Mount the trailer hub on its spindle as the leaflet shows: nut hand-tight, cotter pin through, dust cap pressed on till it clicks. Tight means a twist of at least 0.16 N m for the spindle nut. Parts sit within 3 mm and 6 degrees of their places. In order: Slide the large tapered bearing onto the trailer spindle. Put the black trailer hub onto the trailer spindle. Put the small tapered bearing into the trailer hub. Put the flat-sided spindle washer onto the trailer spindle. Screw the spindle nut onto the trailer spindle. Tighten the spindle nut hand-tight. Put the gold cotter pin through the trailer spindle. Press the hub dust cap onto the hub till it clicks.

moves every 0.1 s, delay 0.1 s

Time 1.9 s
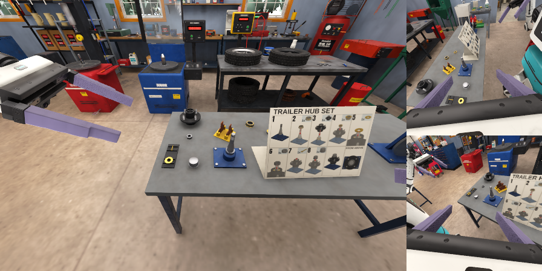C542 R571545275436553556577539550128e624577206 L456544316580557516520500402128e373555257

hold
B500500497
B500500488
B500500477
L501500500 B500500465
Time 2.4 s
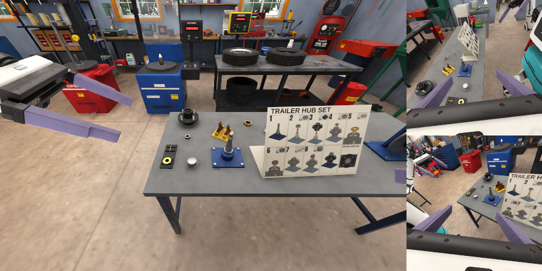C542 R571545275436553556577539550128e624577206 L456544316580557516520500402128e373555257

B500500455
R501500499 L501500500 B500500446
B500500439
B500500432
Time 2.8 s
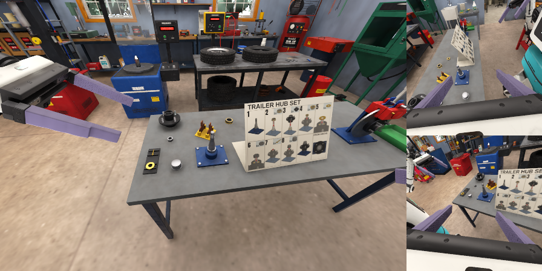C542 R571545274436553556577539550128e624577206 L457544316580557516520500402128e373555257

B500500428
L501500501 B500500425
B500500424
L500500500 B500500424
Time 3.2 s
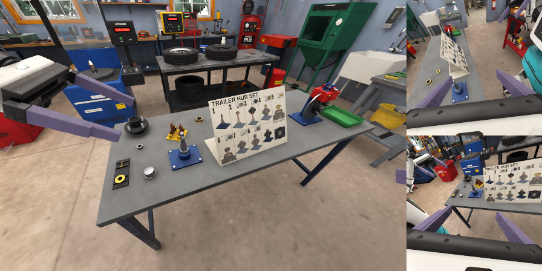C542 R571545274436553556577539550128e624577210 L457544317580557516519500402128e372555254

B500500427
B500500432
B500500438
B500500445
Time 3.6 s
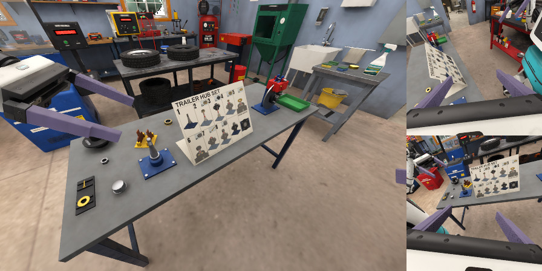C542 R571545274436553556577539550128e623577206 L457544316580557516519500402128e373555258

B500500454
L499500500 B500500464
B500500475
R499500501 B500500486
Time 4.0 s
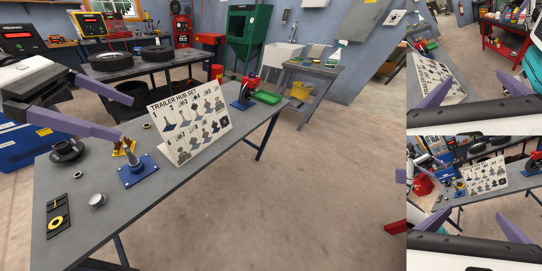C542 R571545274436553556577539550128e623577206 L457544316580557516520500402128e373555257

L499500499 B503500496
B514500500
B530500500
B544500499
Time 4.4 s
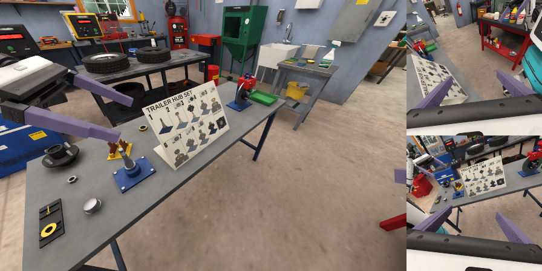C542 R571545275436553556577539550128e624577204 L456544316580557517520501402128e373555255

B551500499
B552500499
B545500499
B533500500
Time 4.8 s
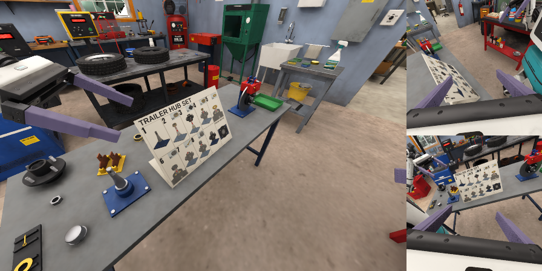C542 R571545275436553556577539550128e624577204 L456544316580557516520500402128e373555254

B517500500
B504500503
B500500512
B504500525
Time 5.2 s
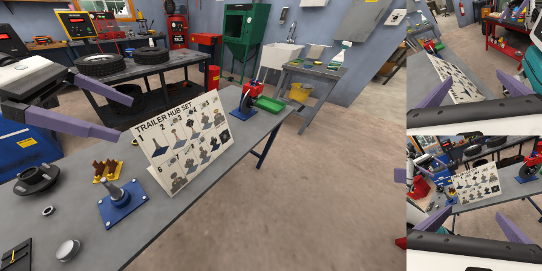C542 R571545275436553556577539550128e624577207 L456544316580557516519500402128e373555258

B508500537
L498501502 B511500548
R499500500 B513501557
B515501564
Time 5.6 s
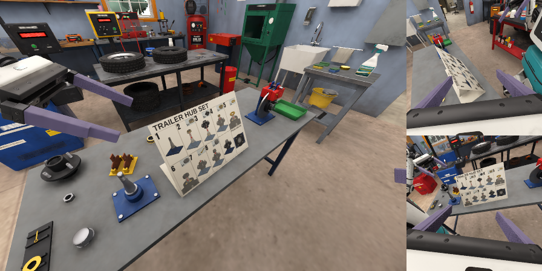C542 R571545275436553556577539550128e623577207 L456544316580557516520500402128e373555257

R499500501 B516501569
B516501573
R500500500 L500500499 B516501575
B516501575
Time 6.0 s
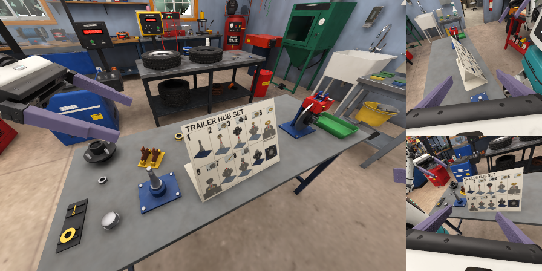C542 R571545275436553556577539550128e624577206 L456544316580557516520500402128e373555257

B516501572
B515501567
B513501560
B511501552
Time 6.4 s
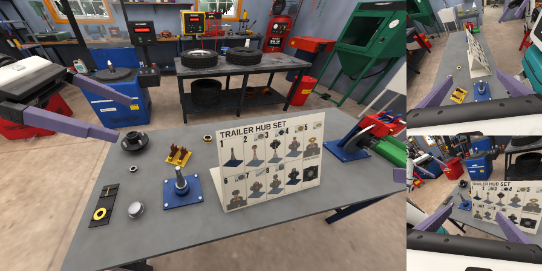C542 R571545275436553556577539550128e624577206 L456544316581557516520500402128e373555256

B510500543
B507500532
L501500501 B504500520
hold
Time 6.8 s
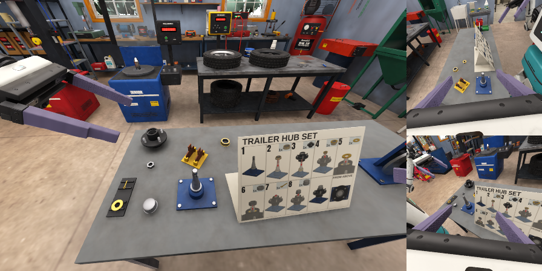C542 R571545275436553556577539550128e624577206 L456544316581557516520500402128e373555257

R501500499 L501500500
hold
hold
hold
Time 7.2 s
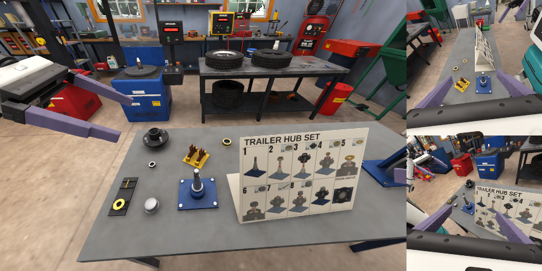C542 R571545275436553556577539550128e624577206 L456544316580557516520500402128e373555257

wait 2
R500498502501500501500
R500497504
R500495505502501502500e500502506
R500493507503502503500e500504508
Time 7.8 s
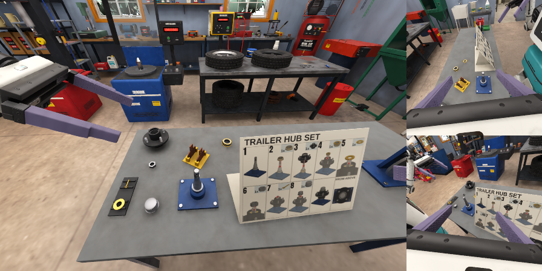C542 R571544276436551557577540551128e624578208 L456544316580557516520500402128e373555257

R500491509503502504500e500504509
R500489511504501504500e500504511
R501487512505501505500e500504512
R501485513505502506500e500505513
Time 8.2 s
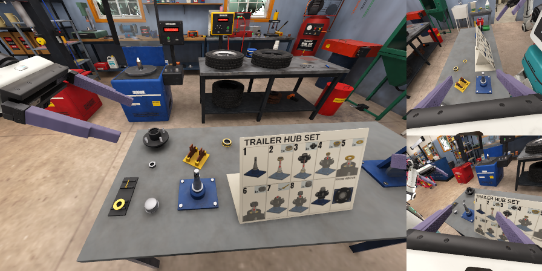C542 R571538282434542562575542552128e624579212 L456544316580557516520500402128e373555257

R501483515505502507500e500505515
R500481516506502507500e500505517
R500479517507502507500e500505519
R500476517507502508500e499504521
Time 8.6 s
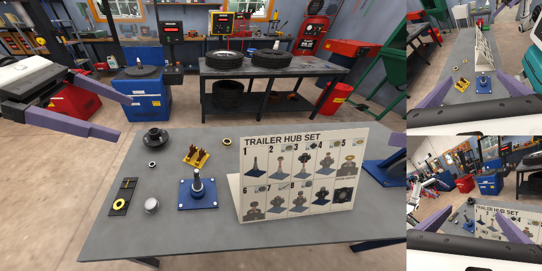C542 R571529289432529567571545554128e624581220 L456544316580557516520500402128e373555257

R500475519507501509500e499503522
R498475521506500509500e500503523
R497475522506499509500e499502525
R496476522506498509500e498501525
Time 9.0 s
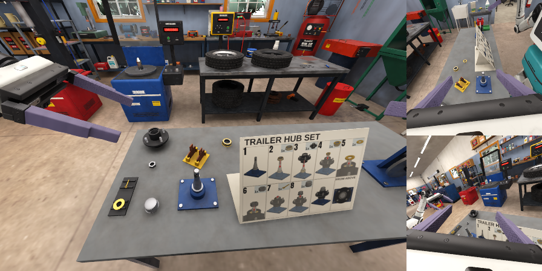C542 R571520297428515568565549558128e624582230 L456544316580557516520500402128e373555257

R494480521504497509500e497502525
R490487519501495508500e495502525
R486493518498493508500e494502525
R483496518496492507500e493501526
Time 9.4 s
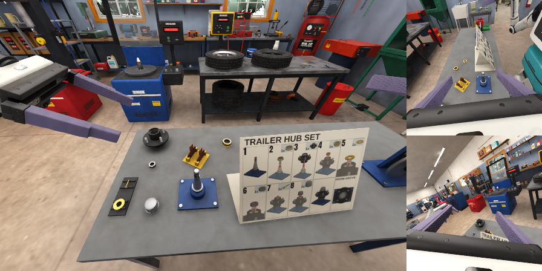C542 R566513306422504562554556563128e623582241 L456544316580557516520500402128e373555257

R481496519496492506500e493499527
R478496519496492505500e493498527
R475498519495491504500e493496527
R472498518495491503500e492494527
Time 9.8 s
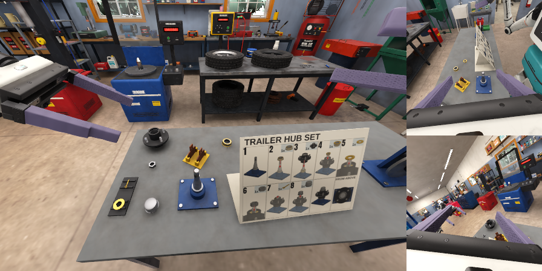C542 R556512315414502551540564566128e620580254 L456544316580557516520500402128e373555257

R469499518495492502500e491492528
R466500518494492501500e491490528
R464501516494492499500e492487527
R462502515495492498500
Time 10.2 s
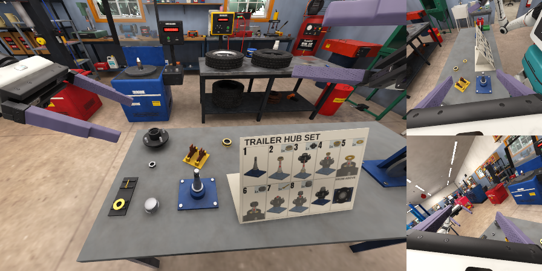C542 R541512322408506538531570564128e616576266 L456544316580557516520500402128e373555257

R461504514495493497500
R460507514495494495500e492482524
R460509513495494494500e493480522
R461512511495495492500e493478521
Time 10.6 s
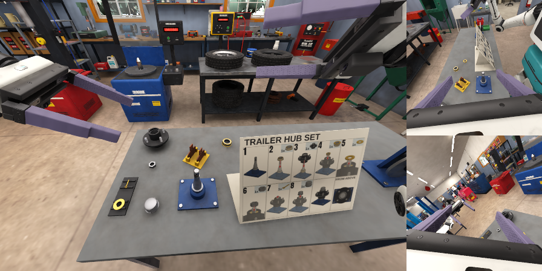C542 R523515329405515527529573562128e612567278 L456544316580557516520500402128e373555257

R462515510495496491500e492477520
R463519509495497490500e492476518
R465524508495497489500e492476516
R469527507495498488500e491475515
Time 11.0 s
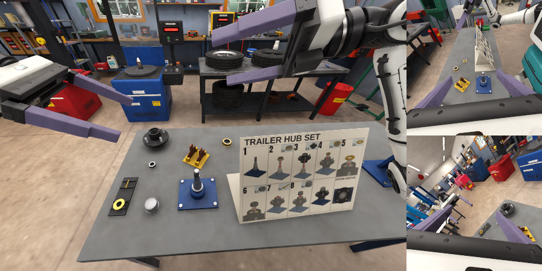C542 R507523333407532519537573558128e608556286 L456544316580557516520500402128e373555257

R473529508496499487500e491473514
R477530508497500486500e490473513
R483531510497501486500e492473510
R488531512498502485500e493472508
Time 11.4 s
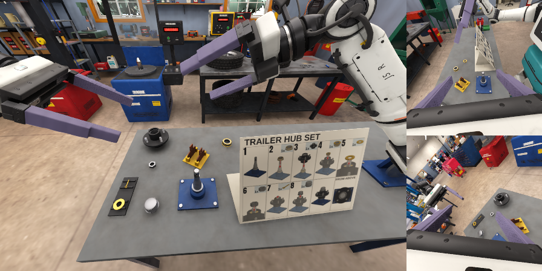C542 R496537337416552516551566554128e604545292 L456544316580557516520500402128e373555257

R494530513498504485500e493471507
R499530515499505485500e494473504
R504528517500505486500e492473504
R509526518500506486500e495474501
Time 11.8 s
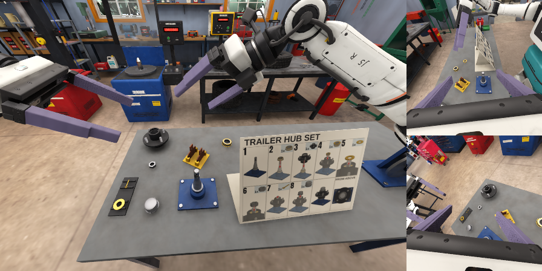C542 R496551344433571520570552548128e601532295 L456544316580557516520500402128e373555257

R514524520501506486500e493474501
R518521521502507486500e495476499
R521517521502507487500e495476498
R524514521502507488500e495476497
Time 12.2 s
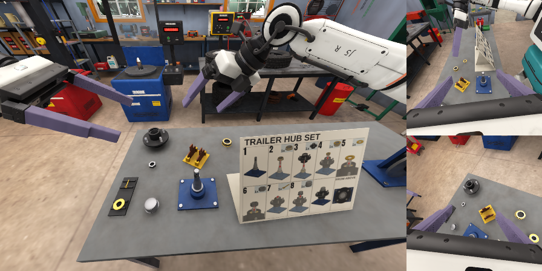C542 R504560354451583528584535542128e598522294 L456544316580557516520500402128e373555257

R526511521503508488500e496478496
R527509520503508489500e496480496
R527506519503507490500e496481496
R528503518503507491500e497483495
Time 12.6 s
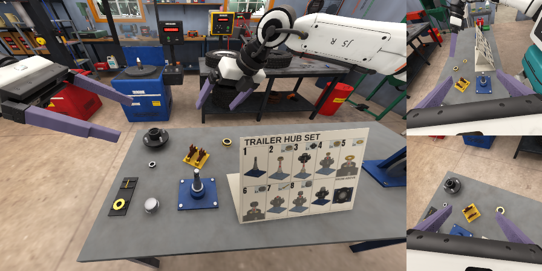C542 R514564362467587535592521534128e596513293 L456544316580557516520500402128e373555257

R528501517503507492500e497484495
R526500515503507492500e497485495
R524498513503506493500e497487496
R522497512503505494500e498489496
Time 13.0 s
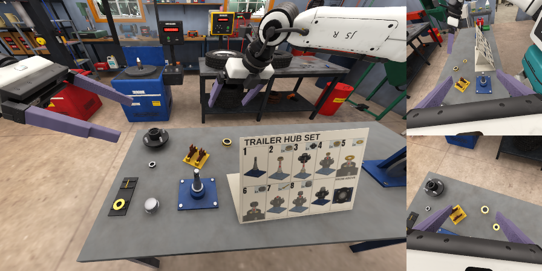C542 R528564369482589543597508524128e595506290 L456544316580557516520500402128e373555257

R520497510502505495500e498490496
R517497508502504495500e497492497
R514498506502503496500e498494497
R511498505501503498500e499495498
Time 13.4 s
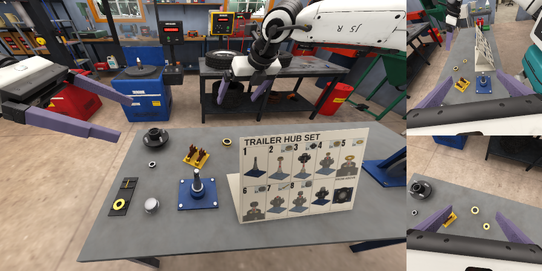C542 R534562372490588546598501519128e595503289 L456544316580557516520500402128e373555257

R507498503500502499500
R504499501
R501500500500500499500
hold
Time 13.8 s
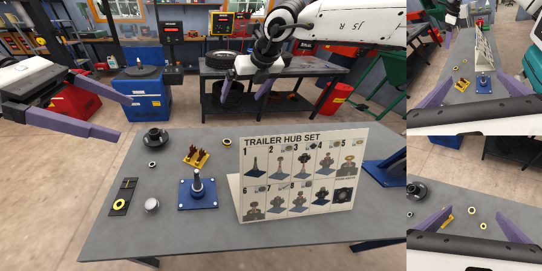C542 R536562373492588546598500517128e594502289 L456544316580557516520500402128e373555257

hold
R499514504499500500500 L496503507500492502500
R498529508497500500460 L491507513499485504500
R497540510495500499460 L489509515498482504500
